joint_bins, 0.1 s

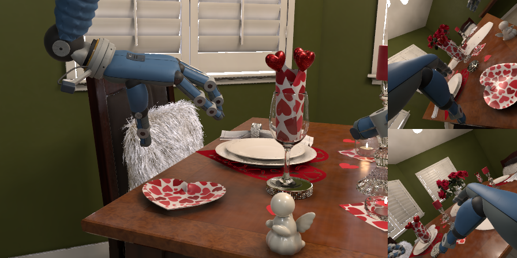R joints 108 43 26 97 95 -48 -110, 750 -175 255, 14 94 -30, 96 -6 28, 154, tips 26 -17 196, 37 167 199, 7 168 200, -22 168 194. L joints 118 -10 -21 137 -16 85 -3, 590 349 136, 49 18 -86, -83 39 -39, 154, tips 26 17 196, 37 -167 198, 7 -168 200, -22 -169 194. Torso joints 289. Camera 276 -578 343, 34 91 -22, 94 -35 0

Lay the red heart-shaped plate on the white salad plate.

128 128 128 128 128 128 128 255 128 128 128 128 128 128 128 128 128 128 128 128 134 129 125 122 104 114 122 255 128 128 128 128 128 128 128 128 128 128 128 128 128
